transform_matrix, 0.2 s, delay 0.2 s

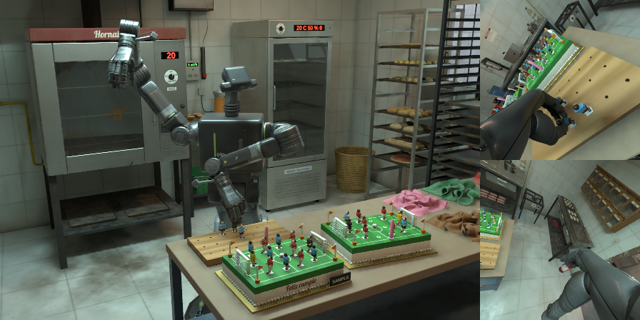R 377 -336 590, 0 0 -100, 100 0 0, 96, tips 15 -12 123, 21 106 124, 4 106 125, -13 107 122, -28 104 102. L 405 58 72, -12 18 -98, -84 -54 0, 7, tips 15 -35 124, 24 -56 125, 6 -57 125, -10 -40 63, -21 -40 56. Base. Camera 1995 283 756, -96 -12 -26, -12 99 -1
right matrix: 0.002 1.000 -0.002 0.377 1.000 -0.002 -0.001 -0.336 -0.001 -0.002 -1.000 0.590; gripper: 0.096; thumb: 0.015 -0.012 0.123; index: 0.021 0.106 0.124; middle: 0.004 0.106 0.125; ring: -0.013 0.107 0.122; little: -0.028 0.104 0.102
left matrix: 0.532 -0.839 -0.117 0.405 -0.820 -0.544 0.176 0.058 -0.211 0.002 -0.977 0.072; gripper: 0.007; thumb: 0.015 -0.035 0.124; index: 0.024 -0.056 0.125; middle: 0.006 -0.057 0.125; ring: -0.010 -0.040 0.063; little: -0.021 -0.040 0.056
base: 0.000 0.000 0.000

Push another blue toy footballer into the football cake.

right matrix: 0.002 1.000 -0.001 0.376 1.000 -0.002 -0.002 -0.336 -0.002 -0.001 -1.000 0.590
left matrix: 0.525 -0.843 -0.116 0.406 -0.825 -0.537 0.177 0.061 -0.212 0.002 -0.977 0.104; gripper: 0.000; thumb: 0.017 -0.050 0.118; index: 0.022 -0.048 0.122; middle: 0.006 -0.050 0.122; ring: -0.010 -0.041 0.058; little: -0.021 -0.040 0.053
